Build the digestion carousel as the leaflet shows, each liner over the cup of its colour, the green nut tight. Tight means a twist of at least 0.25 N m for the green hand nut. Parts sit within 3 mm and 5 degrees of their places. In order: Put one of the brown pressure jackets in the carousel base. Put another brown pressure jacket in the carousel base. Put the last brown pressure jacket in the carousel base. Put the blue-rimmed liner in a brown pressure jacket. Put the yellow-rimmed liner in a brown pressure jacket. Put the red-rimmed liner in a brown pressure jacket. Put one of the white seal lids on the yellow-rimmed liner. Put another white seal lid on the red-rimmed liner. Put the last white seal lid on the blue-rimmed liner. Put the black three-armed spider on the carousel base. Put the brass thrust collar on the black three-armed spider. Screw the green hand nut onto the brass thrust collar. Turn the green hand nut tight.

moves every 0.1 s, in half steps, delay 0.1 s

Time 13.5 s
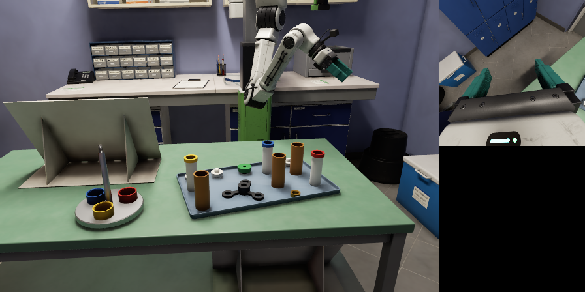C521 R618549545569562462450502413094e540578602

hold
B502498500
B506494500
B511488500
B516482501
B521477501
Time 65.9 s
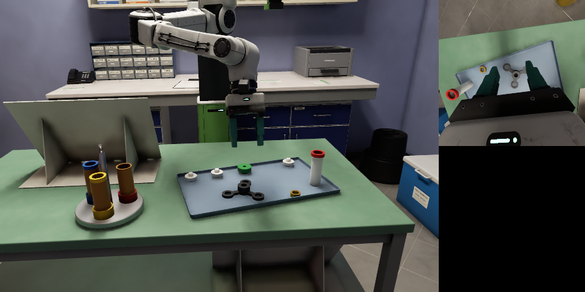C521 R520574442504594466401500488057e446502503

R604500540500488500500
R602502541500488500500
R603502543502490499500
R603506543502490499500
R601508542500490500500
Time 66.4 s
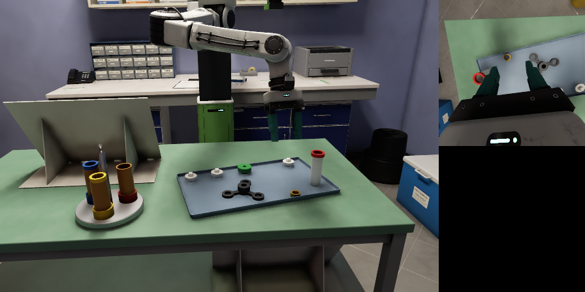C521 R550575453508594467403500477057e467503492

R599516541500492500500
R591522537500494500500
R568528527500496500500
R540528514500498500500
R518520506
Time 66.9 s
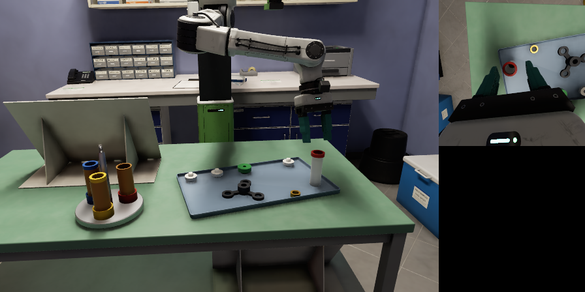C521 R569580461509594467404500472057e483506488

hold
hold
hold
R500516500
R499532498
R500534500
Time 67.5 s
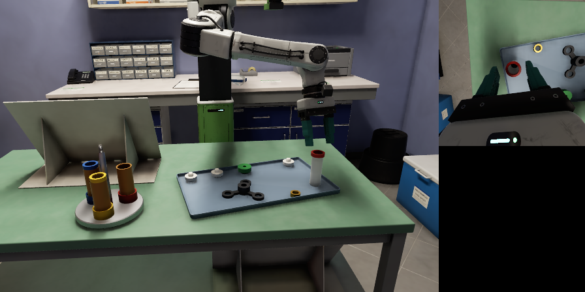C521 R571585461509594467404500472057e485510488

R501524502500500500475
R498514501
R497508500
hold
hold
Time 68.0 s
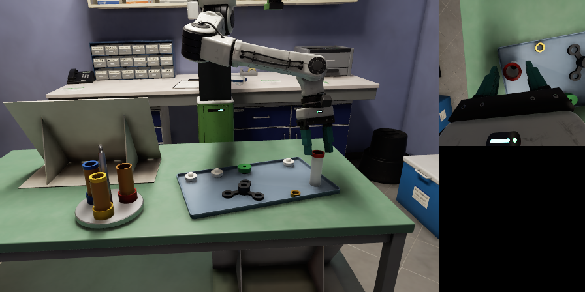C521 R571589461509594467404500472057e486512488

hold
hold
hold
hold
R494480499
R485460497500500500490
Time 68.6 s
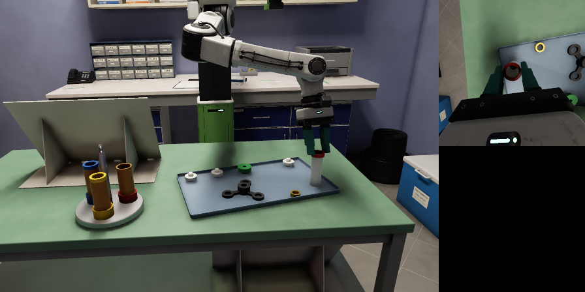C521 R571590461509594467404500472038e486512488

R455448492500504500500
R426448488500508500500
R405452484500512500500
R398460484500516500500
R397466483500518500500
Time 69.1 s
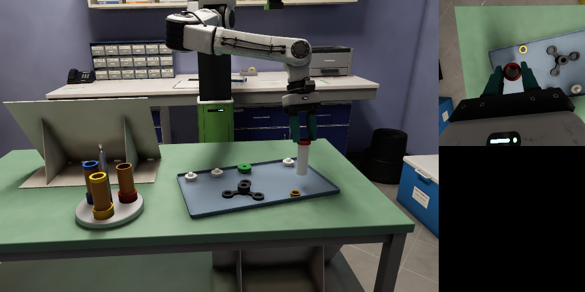C521 R556578459508594467403500477038e472505490

R395466481500518500500
R395466481500518500500
R394468483500518500500
R394472483501518502500
R394472483501518502500
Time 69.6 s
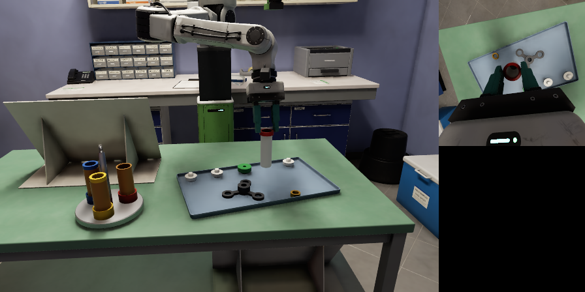C521 R529569454503594466400500493038e450498500

R394472483500518500500
R394470483500518500500
R394472483500518500500
R394474483500518500500
R391474482500518500500
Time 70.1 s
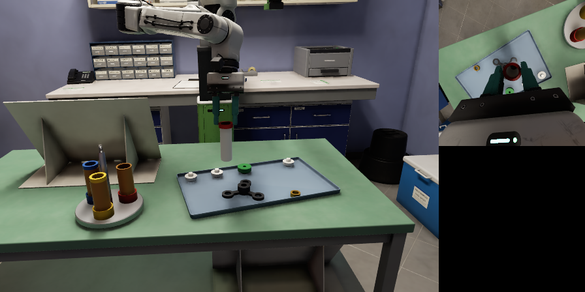C521 R500562450497594466400500510038e433493513

R391474482500518500500
R394476483498518501500
R394478483498518501500
R391480482501518502500
R389482484500518500500
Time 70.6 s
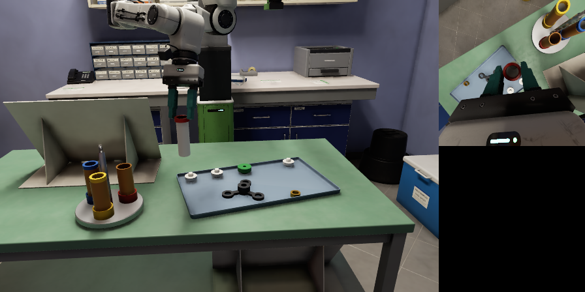C521 R472556445491594467403500526038e423490526

R391484482500516500500
R392490484500516500500
R399500483498514501500
R409512486498510501500
R441524491
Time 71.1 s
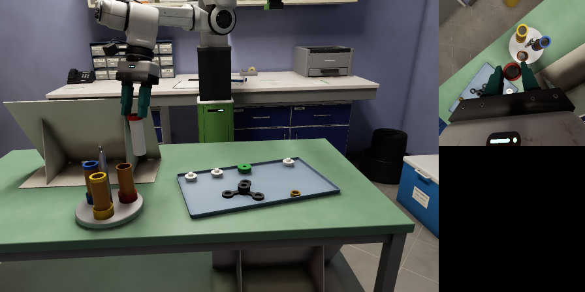C521 R441553440486594469409500541038e418491535

R472532497
R492522499
hold
hold
R501500502
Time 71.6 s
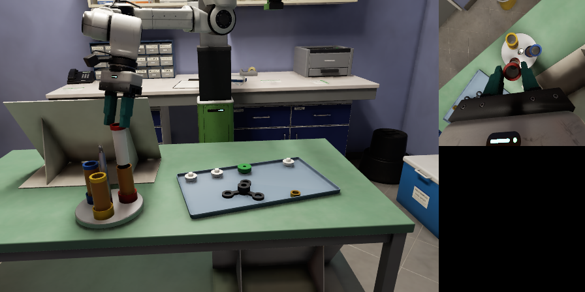C521 R435558439486594469409500542038e417494535

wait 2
R500500500
R498504501
R500508503
R501510502
R501510502
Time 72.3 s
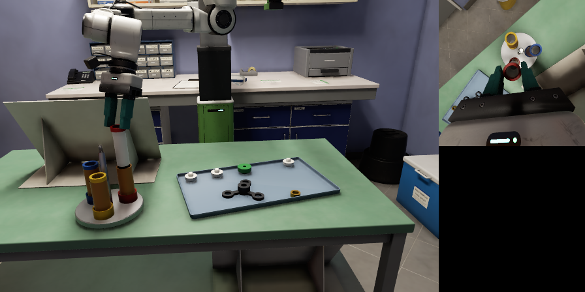C521 R435560439486594469409500542038e417494536

R500510500
R500510500
R500510500
hold
hold
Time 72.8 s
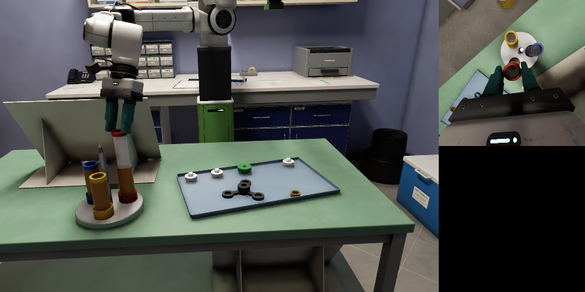C521 R435563439486594469409500542038e417496535

hold
R500520500
R500544500
R501564502
R501568502
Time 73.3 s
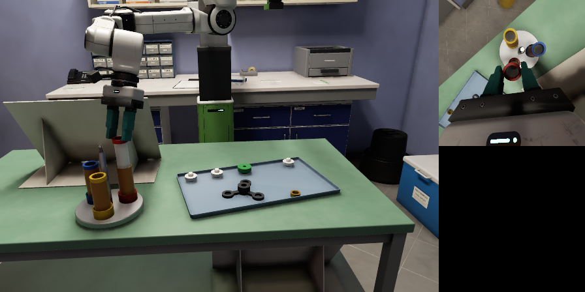C521 R435569439486594469409500542038e418499535

R501564502
R500554500
R500540500
R500528500500500500510
R501514502500500500509
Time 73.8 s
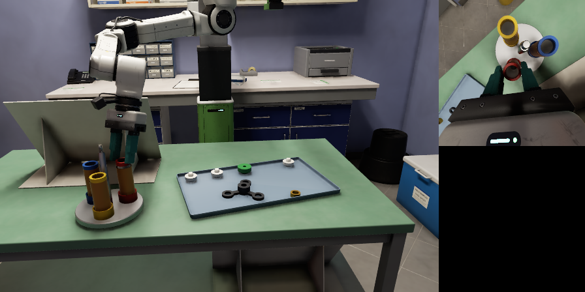C521 R435583439486594469409500542038e419507534

hold
hold
hold
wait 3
R501482502
R507466505500500500486
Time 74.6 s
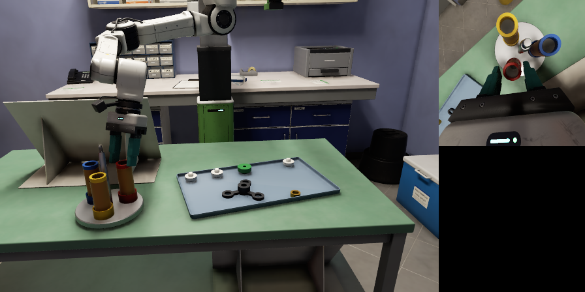C521 R435584440486594469409500542047e419508534

R528464519
R553476534500498500500e490484516
R570490546500496500500e493496513
R581502553500494500500e496500508
R588512555502494499500
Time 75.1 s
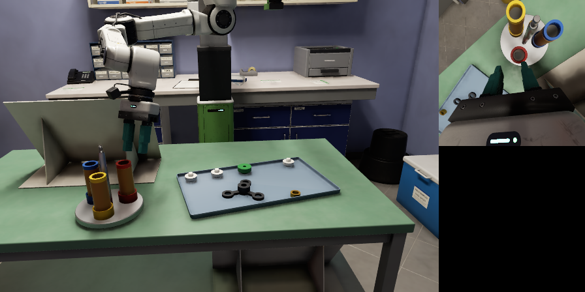C521 R447578447486594468408500540033e417504537

R589518557502494499500
R586524556500494500500
R585528555500494500500
R584530553502494499500
R584532553502494499500
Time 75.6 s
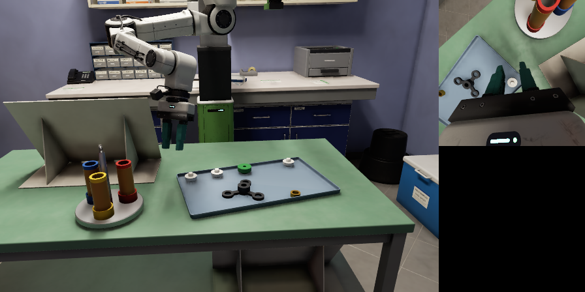C521 R467583460488594467407500535033e418506536

R584538553500494500500
R582542552501494502500
R577548548
R567550542500496500500
R548546531
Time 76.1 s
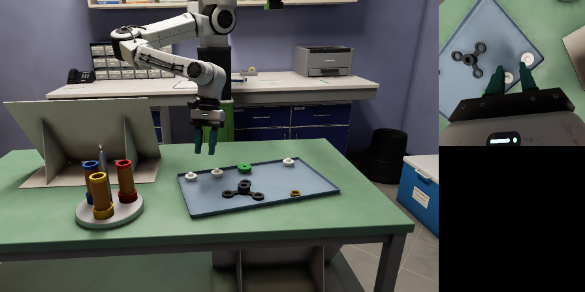C521 R489594474489594468405500531033e424516528

R526536520
R512520508
hold
R500500500
hold
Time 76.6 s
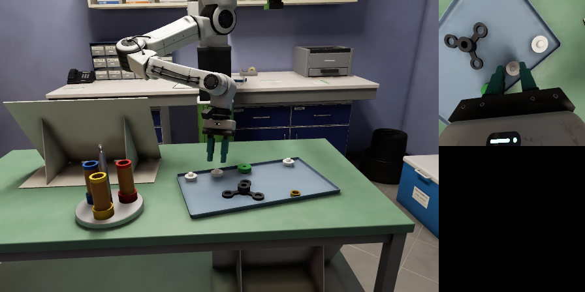C521 R496602479490594467405500530033e428523526

R500502500
R500516500
R500532500
R498534501500498500500
R498526501500498500476
R500514500
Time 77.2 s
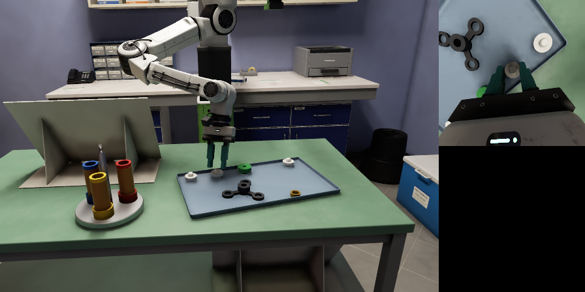C521 R496608479490594467404500529033e429526527

R500508500
hold
hold
hold
hold
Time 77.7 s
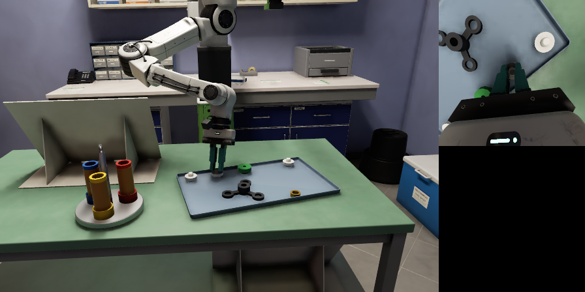C521 R496609479490594467404500529016e429527527

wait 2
R497478497
R493458488
R477446468
R462444446
R449446433
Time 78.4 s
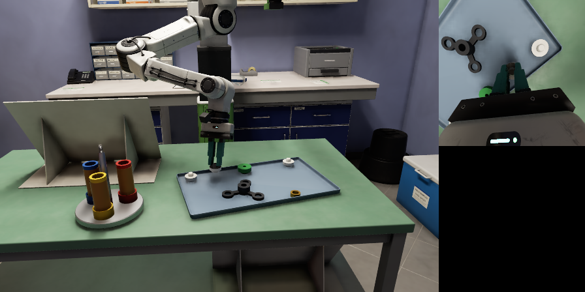C521 R492601474490594467404500529016e426519526

R442452428
R437456428
R435456429
R432456431500498500500
R429456434
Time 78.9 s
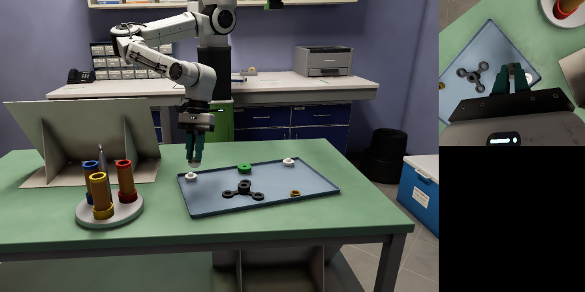C521 R478590457490594467404500529016e424511527

R428458435
R426458436
R424460438
R421462440499498498500
R419466444
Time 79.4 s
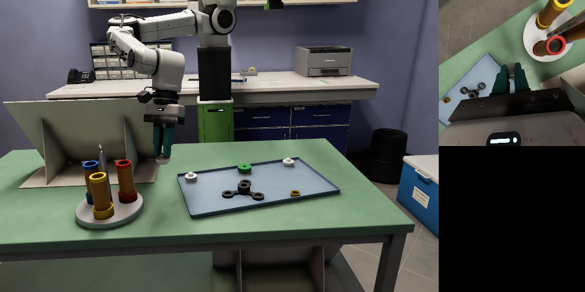C521 R459579440490594468404500528016e423505527

R416468447
R413472446498500501500
R412480450
R415494458
R424508466498498501500
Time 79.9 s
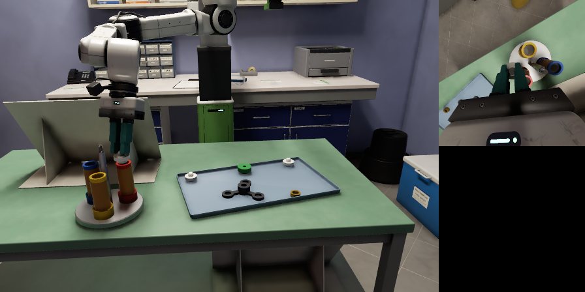C521 R436571425492594468404501527016e425504524

R448520477
R474528490
R495520497
R500508500
hold
